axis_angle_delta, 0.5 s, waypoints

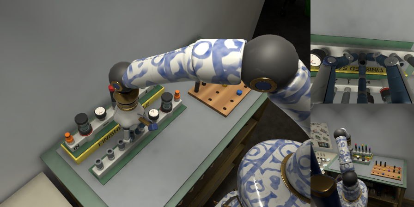R 512 286 79, 1 0 -100, 33 94 1, 22, tips 0 -19 145, 16 9 145, -16 10 145. Base. Camera 123 524 770, 48 -42 -77, -66 -75 -1

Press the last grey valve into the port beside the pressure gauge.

position: 0.0 -0.7 4.2; gripper: 3.3; thumb: 0.0 -0.5 0.1; index: 0.5 0.3 0.0; middle: -0.5 0.3 0.1
